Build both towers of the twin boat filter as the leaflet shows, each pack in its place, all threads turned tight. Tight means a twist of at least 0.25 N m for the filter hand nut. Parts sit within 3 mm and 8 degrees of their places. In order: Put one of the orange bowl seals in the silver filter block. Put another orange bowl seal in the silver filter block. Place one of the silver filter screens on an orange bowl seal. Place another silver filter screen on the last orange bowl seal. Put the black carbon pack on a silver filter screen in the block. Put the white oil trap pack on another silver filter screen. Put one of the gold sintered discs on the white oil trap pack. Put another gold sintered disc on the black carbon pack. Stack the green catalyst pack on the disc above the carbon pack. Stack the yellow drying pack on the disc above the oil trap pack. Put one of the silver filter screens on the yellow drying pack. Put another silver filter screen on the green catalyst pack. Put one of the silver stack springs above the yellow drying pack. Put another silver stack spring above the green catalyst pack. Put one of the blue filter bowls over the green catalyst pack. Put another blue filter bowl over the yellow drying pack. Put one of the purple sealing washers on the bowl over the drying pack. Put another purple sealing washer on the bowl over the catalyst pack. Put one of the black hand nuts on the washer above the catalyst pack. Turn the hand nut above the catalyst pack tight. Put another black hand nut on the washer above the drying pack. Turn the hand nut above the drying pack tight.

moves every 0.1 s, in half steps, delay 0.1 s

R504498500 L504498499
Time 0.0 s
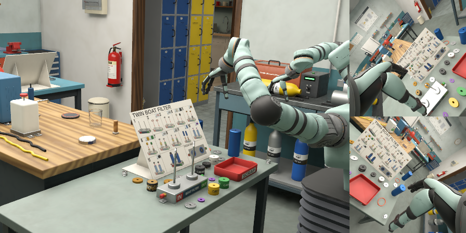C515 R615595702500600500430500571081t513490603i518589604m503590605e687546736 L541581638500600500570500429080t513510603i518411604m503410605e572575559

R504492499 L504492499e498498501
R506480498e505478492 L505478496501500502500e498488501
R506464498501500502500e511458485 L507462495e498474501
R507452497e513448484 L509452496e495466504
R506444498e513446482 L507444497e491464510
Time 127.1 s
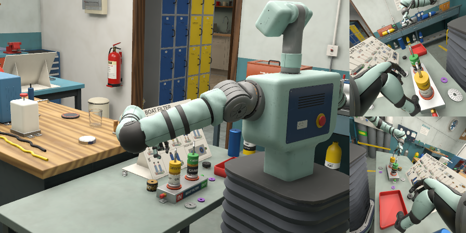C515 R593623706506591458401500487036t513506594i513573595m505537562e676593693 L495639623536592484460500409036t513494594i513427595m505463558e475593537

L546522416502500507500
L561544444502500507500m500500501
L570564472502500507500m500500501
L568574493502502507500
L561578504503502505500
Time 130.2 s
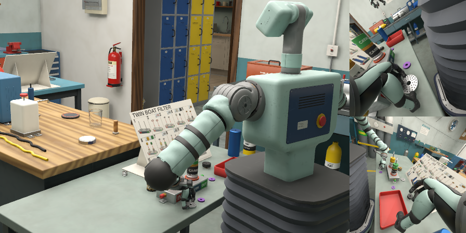C515 R593623705506591458401500487036t513506594i513573595m505537562e676593694 L522680607524597489459500409025t513487591i513435592m505463562e495614523

L478426492t501497499i501504499m500500497
L462408490t500496499i500505499m500500497
L452402489t500495499i501506498e465422486
L449402492t500493499i501508498m500500497
L449402497t500492499i501509498
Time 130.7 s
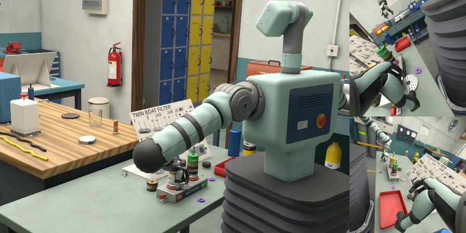C515 R593623705506591458401500487036t513506594i513573595m505537562e676593694 L514659605523597490459500409024t513486590i513436591m505463557e486598519

L447402505t500491498i501510497m500500498
L448406522m500500498
L453414542t501489498i502512497m500500498
L467432569m500499498
L487454588t501490498i501510498
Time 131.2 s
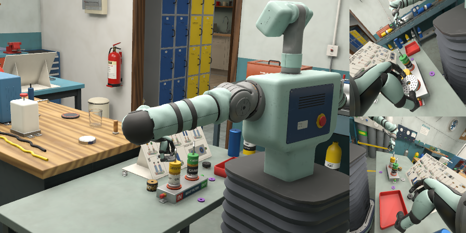C515 R593623705506591458401500487036t513506594i513573595m505537562e676593693 L500634610523597489459500409023t513486591i513436591m505463554e479580522

L503474585t501491498i501509498
L512488567t501490498i501510497
L512494539t501489497i502511496
L506496515i502512496
L503498503t501490498i502510497
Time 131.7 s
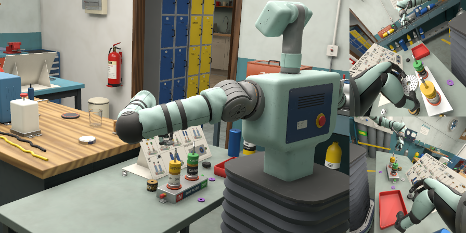C515 R593623706506591458401500487036t513506594i513573595m505537562e676593693 L499628629524596489459499409024t513486591i513436591m505462553e473587541

Lt500494498i501507498
Lt500495499i500505499
hold
L503498497
L515498491i501506498
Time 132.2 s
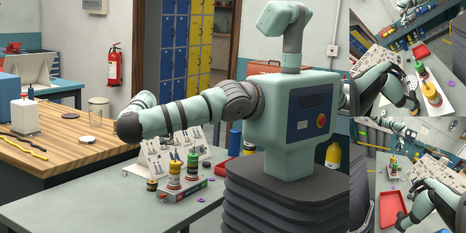C515 R593623705506591458401500487036t513506594i513573595m505537562e676593693 L499628630524597489459500409024t513486591i513435592m505462553e473588541

L526498488
L528500484
L527502486
L519506490
L509508495
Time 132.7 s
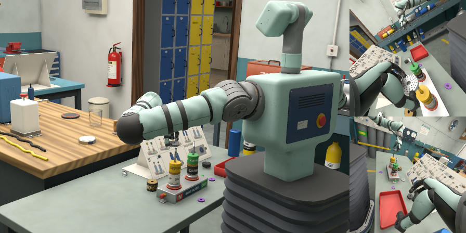C515 R593623705506591458401500487036t513506594i513573595m505537562e676593693 L505629627523597489459500409024t513486591i513436591m505462553e473587539

L503510497
L501510498
L501512498
L501516498
L501534498
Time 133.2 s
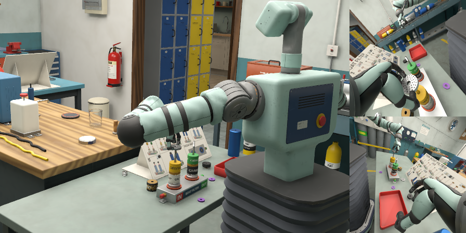C515 R593623705506591458401500487036t513506594i513573595m505537562e676593693 L506632627524597489459500409024t513486591i513436591m505462553e474589539

L500552497
L501552496i501506499
L501542498
L501524498
hold
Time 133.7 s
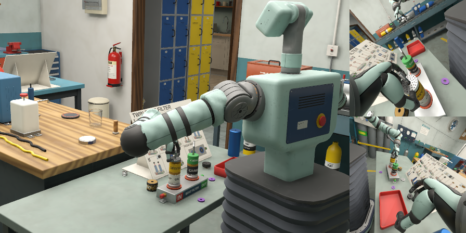C515 R593623705506591458401500487036t513506594i513573595m505537562e676593693 L506644627524597489459500409024t513486591i514436592m505462553e476597539

hold
Lt500496499i500505499
L501496498t500499500i500502500
L501492498t500501500i500499500
L498488499t500502500i500499500
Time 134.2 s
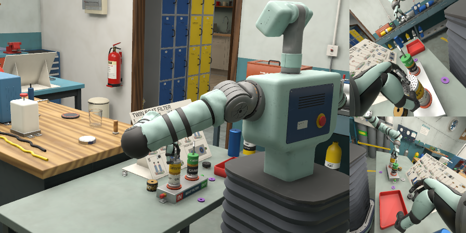C515 R593623705506591458401500487036t513506594i513573595m505537562e676593693 L506645627524597489459500409025t513486591i513435592m505462553e477597539

L485478506i500498500
L470470517t499502500i500498500e492492516
L461472541t500505502i500494502m500501502e491502539
L464482566t500506503i500494503m500501506
L492504582t500504503m500502506
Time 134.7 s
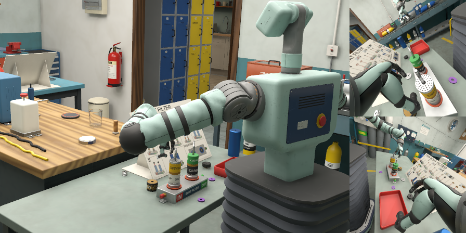C515 R593623705506591458401500487036t513506594i513573595m505537562e676593693 L499640633524597489459500409032t513491592i513430593m505463554e475596543

L524524590m500501506
L537542587m500500504
L538556580
L536568573
L532576565m500500501
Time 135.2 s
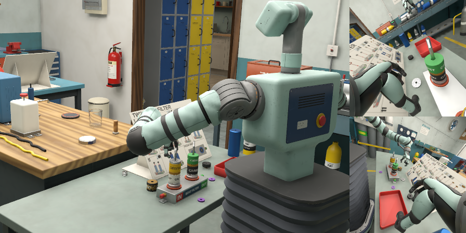C515 R593623705506591458401500487036t513506594i513573595m505537562e676593693 L505650657524596489459500409036t513494594i513427595m505464561e478605567

L528582557
L525582552
L519568534
L511550515
L503526503
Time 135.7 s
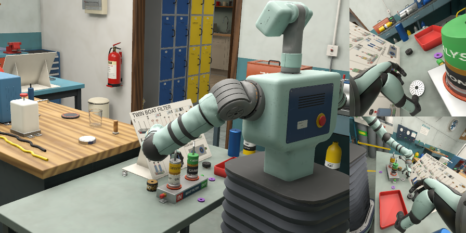C515 R593623706506591458401500487036t513506594i513573595m505537562e676593693 L511671671524596489459500409035t513494594i513427595m505464562e489616583

L500508497
hold
hold
L504512498
L508526499
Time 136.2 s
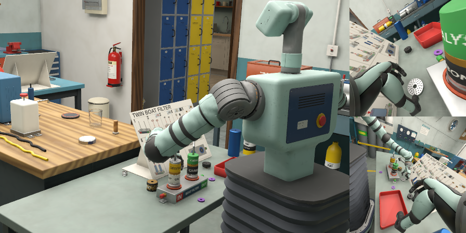C515 R593623705506591458401500487036t513506594i513573595m505537562e676593693 L511674671524597489459500409035t513494594i513427595m505464562e491618583

L507526498
L505520497
hold
hold
L500498497
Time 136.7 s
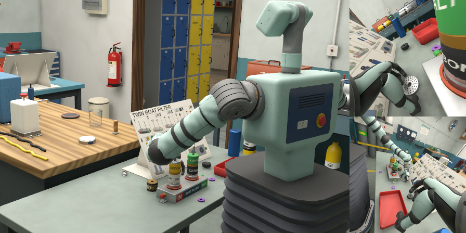C515 R593623705506591458401500487036t513506594i513573595m505537562e676593693 L513679671524597489459500409035t513494594i513427595m505464562e494620584

hold
Lt500499498i500503497
L500500497t500496496i500505496
L500502497t500496497i500505497
L501502498t500495498i500504499
L501502498t500496499i500505500
Lt500494500i500505500
Lt500497500i500502500
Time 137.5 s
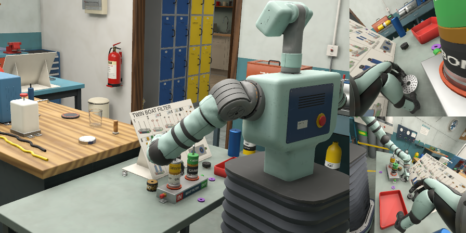C515 R593623705506591458401500487036t513506594i513573595m505537562e676593693 L513681671524597489459500409026t513488590i513434591m505464562e494620585

L500494497t500497500i500503499m500500499
L500486497t500493499i501508498m500500498
L500470497t501489498i502511497m500500497
L500450497t501493499i501507498m500500497
L500426497t501495499i501505499m500500497
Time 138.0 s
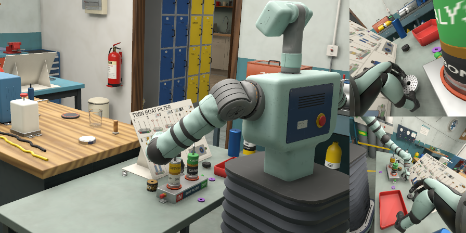C515 R593623706506591458401500487036t513506594i513573595m505537562e676593693 L513676671523597489459500409023t513486591i514436591m505464560e493619584

L500406497t501494498i501507498m500500497
L501396496t500492498i501508498
L502394491t500491498i501509497m500500497
L505398478t500490498i501510497
L508402462m500500498
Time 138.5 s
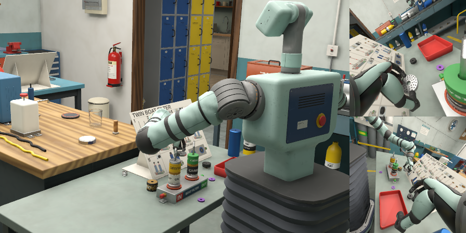C515 R593623705506591458401500487036t513506594i513573595m505537562e676593693 L513651669523597490459500409023t513486590i513436591m505464555e484610581

L512408445m500499498
L515420435
L514438439
L512454450
L508474468
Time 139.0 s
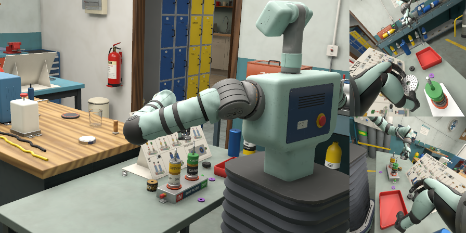C515 R593623705506591458401500487036t513506594i513573595m505537562e676593693 L517630655523597490460500409024t513486591i513436591m505463553e475598571

L503488484
Lt500492498i501508497
Lt500496499i500505499m500499499
Lt500497499i500504499
hold
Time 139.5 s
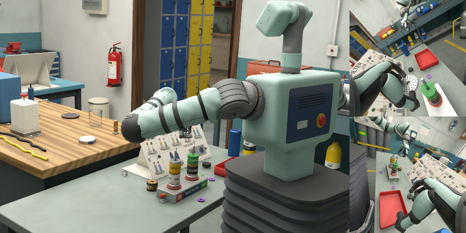C515 R593623705506591458401500487036t513506594i513573595m505537562e676593693 L517628652524597489459500409024t513486591i513436591m505462553e473596567

L503496497
L515496491498500499500e503510500
L526498488497500495500
L530500486497500495500
L527502486497500495500
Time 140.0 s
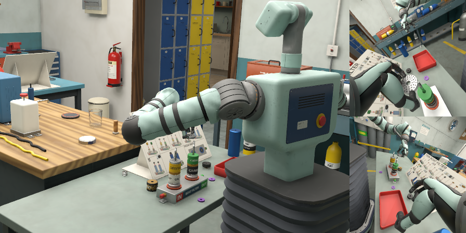C515 R593623705506591458401500487036t513506594i513573595m505537562e676593693 L521628651526596488459499409025t513486590i513435591m505462552e474597567

L517506488
L509508492498500499500
L504510495
L501510498
L498512499
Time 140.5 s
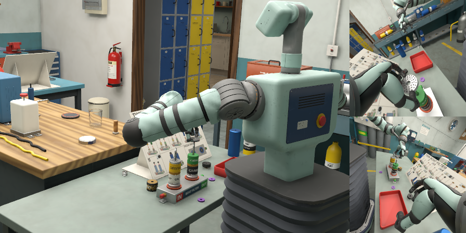C515 R593623705506591458401500487036t513506594i513573595m505537562e676593693 L525631649528595486459499409025t513486590i513435591m505462552e474599567

L500516497
L501534498
L501550498
L500552497i501505499
L501544496t501495499i501506498
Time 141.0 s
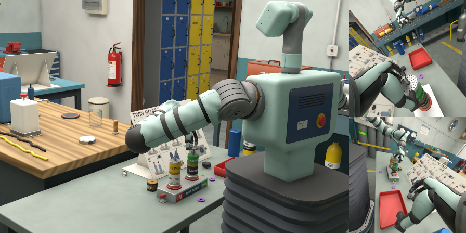C515 R593623705506591458401500487036t513506594i513573595m505537562e676593693 L525640649528595486459499409025t513486590i513435591m505462552e477604566

L500524497t501496500i501505499
Lt500497500
hold
Li500504499
Lt500497499i500503499
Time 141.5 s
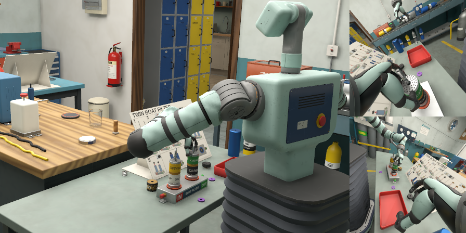C515 R593623705506591458401500487036t513506594i513573595m505537562e676593693 L525645649528595486459499409025t513486591i514436591m505462552e479607565

Lt500499500i500501500
L501494498t500501500i500499500
L501492498t500502500i500499500
L498490499i500498500
L486480504t499503500i500498500
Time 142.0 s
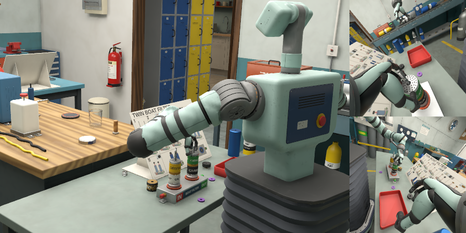C515 R593623705506591458401500487036t513506594i513573595m505537562e676593693 L525645649528595486459499409027t514488591i513434591m505462552e478607565

L470470509500498500500t500504502i500495502m500501502
L444468511500490500500t500504502m500501505
L423472509502480501500m500502506
L410480493502472501500m500501506
L407490478502468501500m500500505
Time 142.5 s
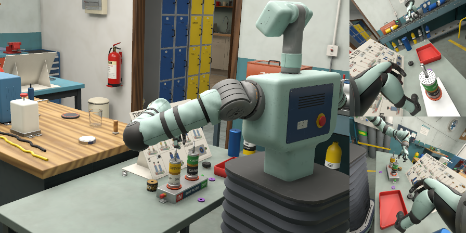C515 R593623706506591458401500487036t513506594i513573595m505537562e676593693 L510638652528595490469499405033t513492593i513429593m505464558e475601564

L405502474500466503500e498492449
L406514479500466503500m500500502e501498457
L408526492500466503500t499500500e503504474
L412536506500466503500m500500501
L418542518500466503500
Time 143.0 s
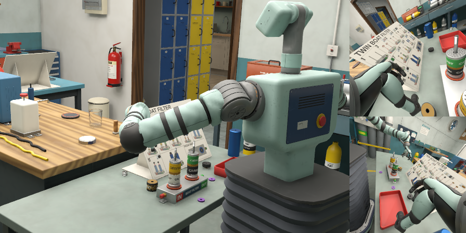C515 R593623705506591458401500487036t513506594i513573595m505537562e676593693 L485642648529596499501499400034t513493593i513429593m505464562e474598552

L422546526500464503500
L430548535500464503500
L435550545502466504500
L442550555501466506500
L449550562499464504500
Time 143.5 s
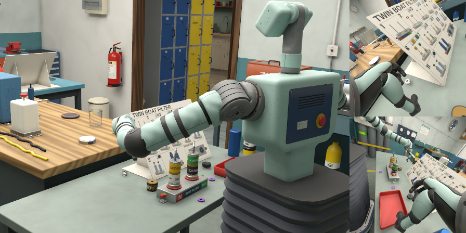C515 R593623705506591458401500487036t513506594i513573595m505537562e676593693 L464655658527596509533499406034t512493593i513429593m505463562e477604560

L457550565499464504500
L463550560501468506500
L479548542501476506500
L492540519502484504500
L498522506
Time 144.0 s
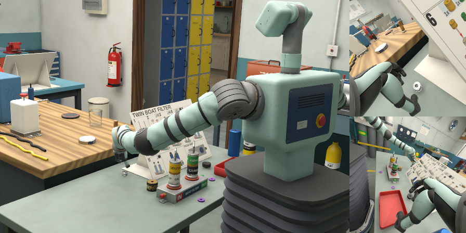C515 R593623706506591458401500487036t513506594i513573595m505537562e676593693 L453669672522596514557499418034t512493593i513429593m505463562e483610579

hold
hold
hold
hold
hold
L503496500
